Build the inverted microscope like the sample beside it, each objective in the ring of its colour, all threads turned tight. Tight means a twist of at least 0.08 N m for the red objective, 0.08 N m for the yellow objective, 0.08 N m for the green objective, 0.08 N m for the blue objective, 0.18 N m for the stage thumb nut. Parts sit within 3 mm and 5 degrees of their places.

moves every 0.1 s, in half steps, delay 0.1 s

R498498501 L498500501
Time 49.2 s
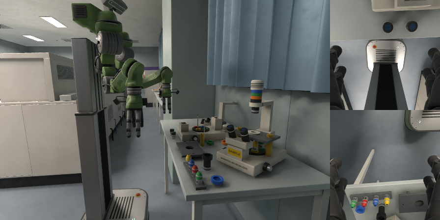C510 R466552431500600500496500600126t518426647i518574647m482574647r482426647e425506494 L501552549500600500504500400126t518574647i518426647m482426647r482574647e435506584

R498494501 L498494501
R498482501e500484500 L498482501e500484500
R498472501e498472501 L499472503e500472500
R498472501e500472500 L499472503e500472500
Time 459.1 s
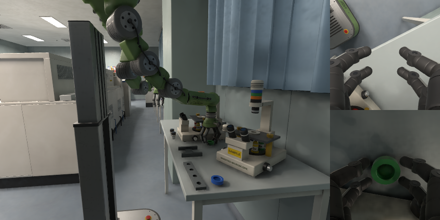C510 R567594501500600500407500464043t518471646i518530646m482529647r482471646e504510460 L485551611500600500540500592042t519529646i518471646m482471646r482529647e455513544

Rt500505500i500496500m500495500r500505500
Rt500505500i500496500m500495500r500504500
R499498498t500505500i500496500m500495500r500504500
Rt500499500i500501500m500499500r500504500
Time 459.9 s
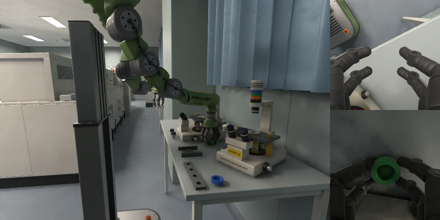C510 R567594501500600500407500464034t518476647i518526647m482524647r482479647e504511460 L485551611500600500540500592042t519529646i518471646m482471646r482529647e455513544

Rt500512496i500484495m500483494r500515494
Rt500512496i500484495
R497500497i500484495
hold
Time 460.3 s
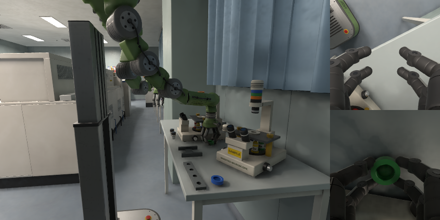C510 R566594501500600500407500464029t519479647i518524646m482520646r482482646e504511460 L485551611500600500540500592042t519529646i518471646m482471646r482529647e455513544

hold
R497474497
R497446499502500499500
R500412500504502499500t499513495i500483494m500485495r500513495
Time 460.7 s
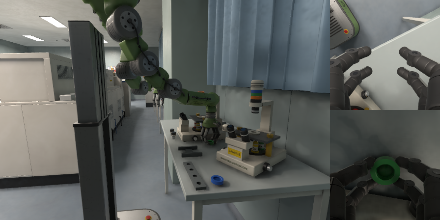C510 R566593500500600500407500464029t519479647i518524646m482520646r482482645e503511459 L485551611500600500540500592042t519529646i518471646m482471646r482529647e455513544

R499390503504504499500t499515494i500480493m500482493r500515494
R499376509504508499500t499516493i500478492m500480492r500518493
R497374518502510499500t500517494i500477492m500479492
R494374527503510501500
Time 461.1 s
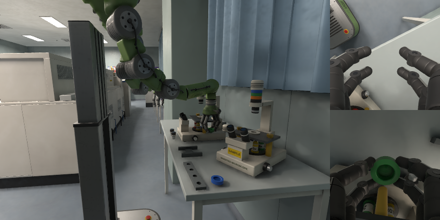C510 R566571501502600503406503467029t519479646i518524646m482520646r482482645e500511457 L485551611500600500540500592042t519529646i518471646m482471646r482529647e455513544

R492376534503510501500
R491376537501512502500
R494376538500514500500
R494376538500514500500
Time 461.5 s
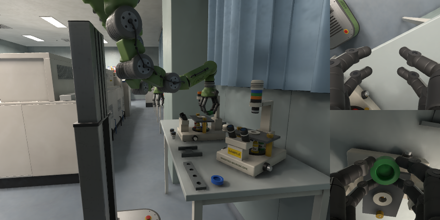C510 R565546508502600504403503475028t520479646i518523646m482519646r482483645e503502462 L485551611500600500540500592042t519529646i518471646m482471646r482529647e455513544

R493378542498512501500
R488390559498512501500
R481406578498510501500
R475430590497508503500t498517493i501477491m501481492r501517493
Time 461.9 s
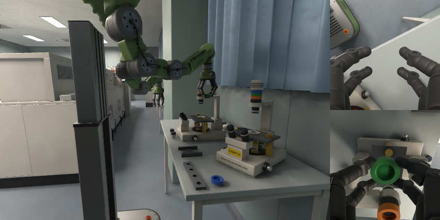C510 R564521518503600503401504484028t520479646i518523646m482519646r482483645e507487470 L485551611500600500540500592042t519529646i518471646m482471646r482529647e455513544

R472452593496506501500
R477486571498506501500
R486510540i501477492m501481493r501517494
R494514513i501477492m501481493r501517494
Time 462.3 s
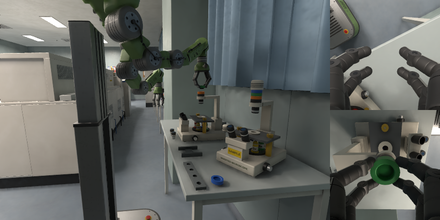C510 R559511535502600500401502489028t519479646i518523646m482519646r482483645e508475483 L485551611500600500540500592042t519529646i518471646m482471646r482529647e455513544

Ri501477492m501481493r501517494
Ri501477491m501481492r501517493
R496500495500500500500i501477491m501480492r501517493
Ri501477491m501480492r501517493
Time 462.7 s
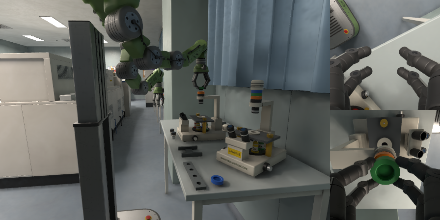C510 R558513539502600501401502490028t519479646i518523646m482519646r482483645e508476484 L485551611500600500540500592042t519529646i518471646m482471646r482529647e455513544

R497500499i501477491m501480492r501517493
R500502500499500498500i501477491m501481492r501517493
R501506502499500496500i501477491m501481492r501517494
R500508500499500496500i502477491m502481492r502516494
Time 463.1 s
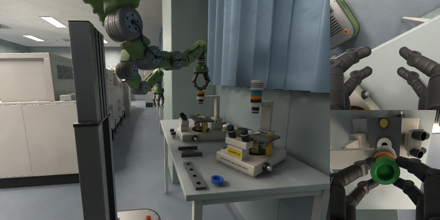C510 R558514539502600500401502490028t519479646i518523646m482519646r482483645e508476484 L485551611500600500540500592042t519529646i518471646m482471646r482529647e455513544

R499510496i502477491m502481493r502516494
R499510496i502477491m502481493r502517494
R499508496i502477491m502481493r502517494
R499508498i502477491m502481493r502517494
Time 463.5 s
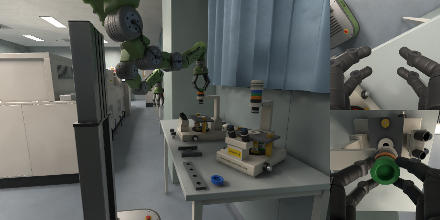C510 R559516539503600499401503490028t519479646i518523646m482519646r482483645e508478485 L485551611500600500540500592042t519529646i518471646m482471646r482529647e455513544

R499508496i502477491m502481492r502516493
R497506497i502477491m502481492r502516493
R499504496i502477491m502481493r502516494
Ri502477491m502481493r502516494
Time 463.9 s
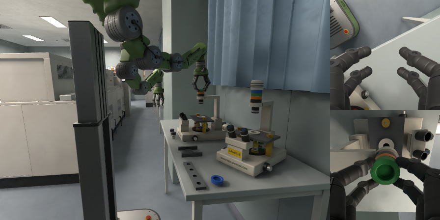C510 R559517539504600500401504490028t519479646i518523646m482519646r482483645e508478485 L485551611500600500540500592042t519529646i518471646m482471646r482529647e455513544

Ri502477491m502481493r502516494
R497502497i502477491m502481493r502516494
Rt499515494i502480493m502483494r502514495
Rt500506498i501491498m501493498r501506498
R499500496t500499500i500501500m500501500r500499500
Rt500499500
R499498496t500499500i500501500m500501500r500499500
R497484497t500498500i500502500m500502500r500498500
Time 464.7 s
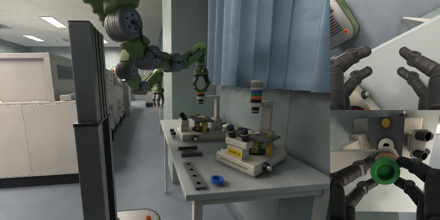C510 R559517539504600500401503490032t519477647i518526646m482521646r482481646e508478485 L485551611500600500540500592042t519529646i518471646m482471646r482529647e455513544

R496466495t500496500i500504500m500505500r500495500
R491460472500504500500t499489500i500511500m500513500r500485501
R482470439498510501500r500486501
R474498408498518501500i500506500
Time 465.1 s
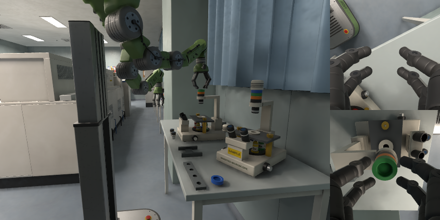C510 R558512536504600499400503492047t519469647i518532646m482529646r482472646e507476484 L485551611500600500540500592042t519529646i518471646m482471646r482529647e455513544

R471524385498524501500i500501500
R472544377498528501500
R476550377498532501500
R481554380499534503500
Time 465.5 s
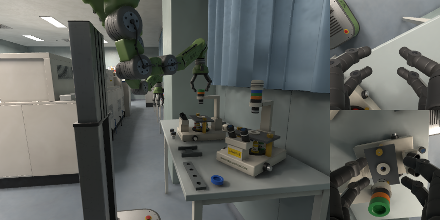C510 R553517513504600499401504509054t518465647i518536646m482535646r482466647e499483468 L485551611500600500540500592042t519529646i518471646m482471646r482529647e455513544

R484554381499538503500
R486556380498540501500
R488556380498542501500
R490558379498542501500
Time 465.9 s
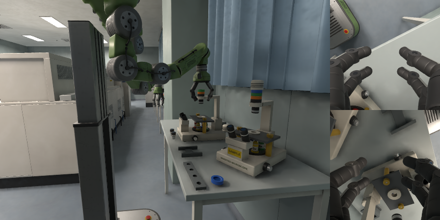C510 R551527492503600498406504533054t518465647i518535646m482535646r482466647e490493452 L485551611500600500540500592042t519529646i518471646m482471646r482529647e456513544

R490558379500544500500
R490560379500544500500
R488560382498542501500
R487562384499542503500
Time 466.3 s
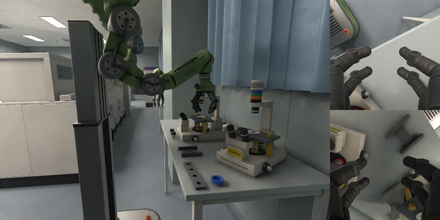C510 R549541464502600498423503563054t518465647i518535646m482535646r482466647e482505440 L485551611500600500540500592042t519529646i518471646m482471646r482529647e456513544

R487564384500540500500
R488566386500538500500
R488566388500536500500
R493566389500532500500
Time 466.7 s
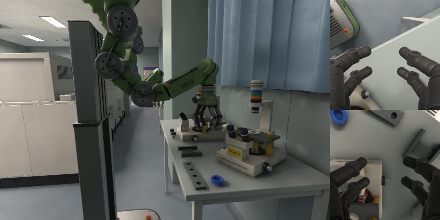C510 R547552443501600498441502581054t518465647i518535646m482535646r482466647e474516432 L485551611500600500540500592042t519529646i518471646m482471646r482529647e456513544

R495568390500528500500
R498572391500524500500
R501574394500518500500
R504578402500512500500
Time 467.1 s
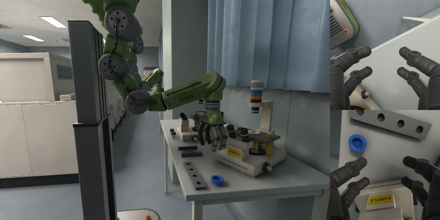C510 R546569417500600500461501592054t518465647i518535646m482535646r482465647e471523428 L485551611500600500540500592042t519529646i518471646m482471646r482529647e456513544

R504580410
R504570436
R503552463
R499530485499498498500
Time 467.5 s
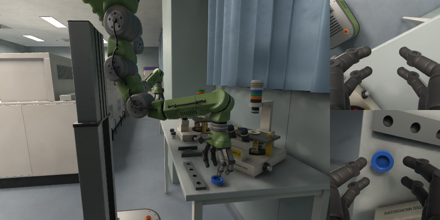C510 R547585401500600500465500594054t518465647i518535646m482535646r482465647e474525425 L485551611500600500540500592042t519529646i518471646m482471646r482529647e456513544

R499510496
hold
hold
hold
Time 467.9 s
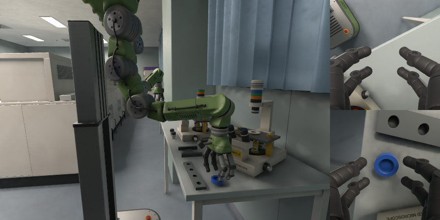C510 R547587400500600500464500593054t518465647i518535646m482535646r482465647e474526424 L485551611500600500540500592042t519529646i518471646m482471646r482529647e456513544

hold
hold
R498500501
hold
Re504466499
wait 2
R498512501t500504500i500496500m500496500r500505500
R499526503t500505500i500495500m500495500
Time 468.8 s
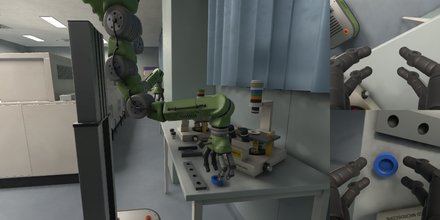C510 R548587400500600500464500593054t518465647i518535646m482535646r482465647e474526424 L485551611500600500540500592042t519529646i518471646m482471646r482529647e456513544

R499532503t500505500r500505500
R498528501t500505500i500495500m500495500r500505500
R498516501t500505500i500495500m500495500r500505500
Rt500505500i500495500r500505500
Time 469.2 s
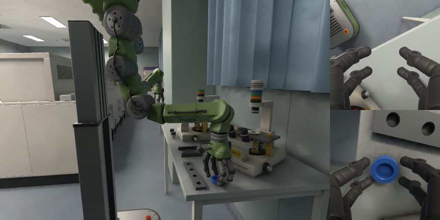C510 R548593400500600500464500593043t518471647i518530646m482530646r482471647e474527425 L485551611500600500540500592042t519529646i518471646m482471646r482529647e456513544

R497500499500500500500t500505500i500495500m500496500r500505500
R497500499t500505500i500496500m500496500r500505500
Rt500505500i500496500m500496500r500505500
Rt500505500i500496500m500496500r500505500
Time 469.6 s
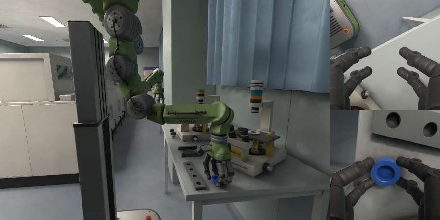C510 R547594400500600500464500593031t518477647i518525646m482525646r482477647e474527425 L485551611500600500540500592042t519529646i518471646m482471646r482529647e456513544

Rt500503499r500504499
Rt500508497i500488496m500487496r500512496
Rt500514494i500479492m500479492r500520492
Rt500516494i500476491m500476491r500523491
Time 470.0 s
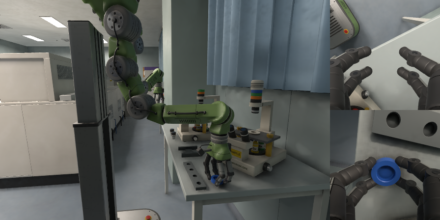C510 R548594400500600500464500593027t519480646i518523646m482523646r482480646e474527424 L485551611500600500540500592042t519529646i518471646m482471646r482529647e456513544

R498494501i500478492m500478492r500522491
R497474503
R496450512500498500500
R487428538500494500500
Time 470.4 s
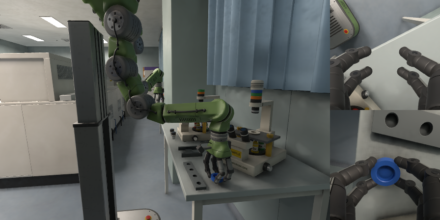C510 R547592401500600500464500593025t519481646i518521646m482521646r482480646e474527425 L485551611500600500540500592042t519529646i518471646m482471646r482529647e456513544

R478414566500492500500
R474412587500488500500
R472416595500486500500
R474420601501484502500
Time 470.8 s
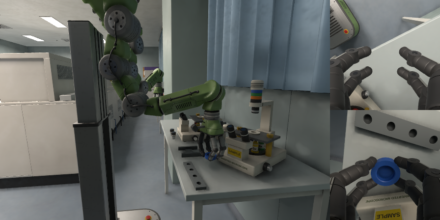C510 R544575413501600499459501591024t519481646i518521646m482521646r482480646e469525428 L485551611500600500540500592042t519529646i518471646m482471646r482529647e456513544

R477424602503484501500
R482426605503482501500
R483428607503480501500
R487430607503480501500
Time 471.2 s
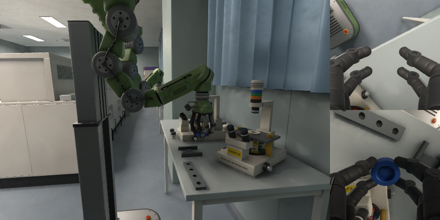C510 R539557437501600499447501585024t519481646i518521646m482521646r482480646e465521430 L485551611500600500540500592042t519529646i518471646m482471646r482529647e456513544

R489430609503480501500
R495430611501478502500
R499432612500478500500
R503434611502478499500
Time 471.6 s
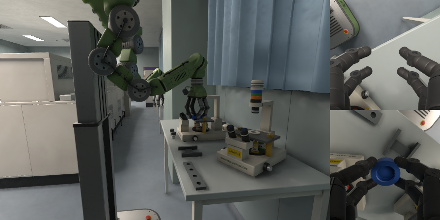C510 R537543460501600499434501576024t519481646i518521646m482521646r482480646e469510434 L485551611500600500540500592042t519529646i518471646m482471646r482529647e456513544

R507432611502478499500
R511432610502478499500
R515434611502478499500
R522434611502478499500
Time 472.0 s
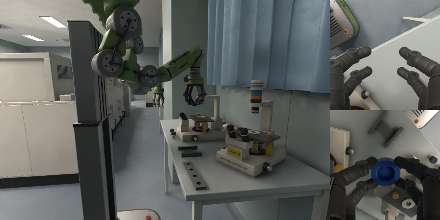C510 R539531481501600499425502566024t519481646i518521646m482521646r482480646e478497442 L485551611500600500540500592042t519529646i518471646m482471646r482529647e456513544

R526436611502480499500e554432569 Le500502500
R530438610502482499500e556434574 Le500504500
R534442611504482499500
R539446611504482499500
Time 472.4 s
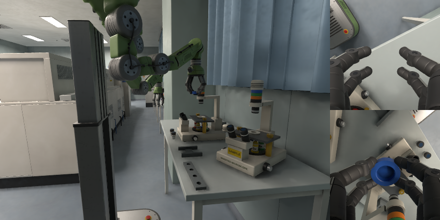C510 R545516507501600499415501553024t519481646i518521646m482521646r482480646e489482457 L485551611500600500540500592042t519529646i518471646m482471646r482529647e456513544

R544450610501484497500
R548460608501488497500
R546474601503490497500
R535496573504492499500
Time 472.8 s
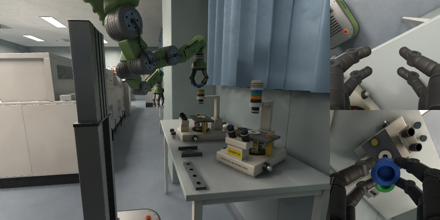C510 R554508531501600499410501544024t519481646i518521646m482521646r482480646e502471476 L485551611500600500540500592042t519529646i518471646m482471646r482529647e456513544

R522512541
R509514514
R502504499503500497500
R499498496
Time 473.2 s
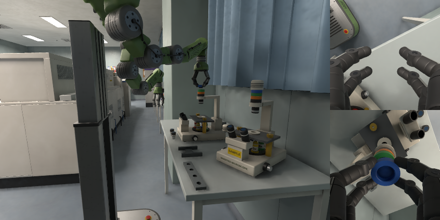C510 R559510539501600499409501541024t519481646i518521646m482521646r482480646e508468484 L485551611500600500540500592042t519529646i518471646m482471646r482529647e455513544

hold
hold
hold
R499502496t499514494i501479492m501479492r501522491
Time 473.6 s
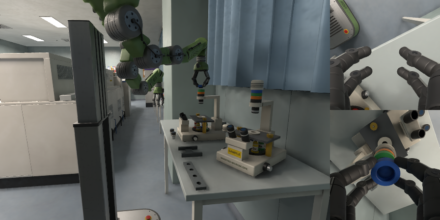C510 R559510539502600500409502541024t519481646i518521646m482521646r482480646e508469484 L485551611500600500540500592042t519529646i518471646m482471646r482529647e455513544

R499506492i501479492m501479492r501522491
R501510491i501479492m501479492r501521491
R500510494i501479492m501479492r501521491
R499510496i501479492m501479492r501521491
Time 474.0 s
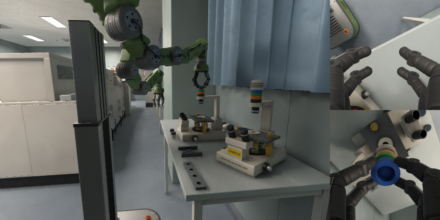C510 R559512539502600500409501541024t519481646i518522646m482521646r482481646e508470484 L485551611500600500540500592042t519529646i518471646m482471646r482529647e455513544

R497510499i501479492m501479492r501521491
R497508499i501479492m501479492r501521491
R499506498i501479492m501479492r501521491
R499508496i501479492m501479492r501521492
